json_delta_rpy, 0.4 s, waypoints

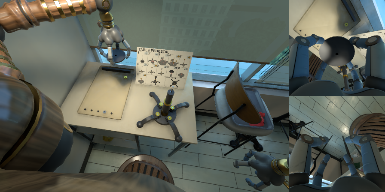R 304 -499 933, 0 0 -100, 0 100 0, 80, tips 0 -50 179, 50 0 179, 0 50 179, -50 0 179. L 641 384 1209, 1 1 -100, 97 24 1, 112, tips 0 66 179, 66 0 178, 0 -65 178, -66 0 179. Base. Camera 102 22 1706, 52 17 -84, 31 -95 0

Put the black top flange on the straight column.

{"right": {"position": {"x": -0.1, "y": -0.7, "z": 0.4}, "rotation": {"roll": 0.1, "pitch": 0.0, "yaw": 0.0}, "index": {"index_x": 0.1, "index_y": 0.0, "index_z": 0.1}, "middle": {"middle_x": 0.0, "middle_y": 0.1, "middle_z": 0.1}, "ring": {"ring_x": -0.1, "ring_y": 0.0, "ring_z": 0.1}}, "left": {"position": {"x": -63.5, "y": -116.7, "z": 64.6}, "rotation": {"roll": -0.6, "pitch": 0.3, "yaw": -13.3}, "grip": 0.50, "thumb": {"thumb_x": 0.0, "thumb_y": -22.7, "thumb_z": -4.8}, "index": {"index_x": -32.5, "index_y": -0.1, "index_z": -7.8}, "middle": {"middle_x": 0.1, "middle_y": 31.5, "middle_z": -7.8}, "ring": {"ring_x": 32.0, "ring_y": 0.7, "ring_z": -8.0}}, "base": {"forward": -0.1, "left": 0.1, "turn_left": 0.0}}
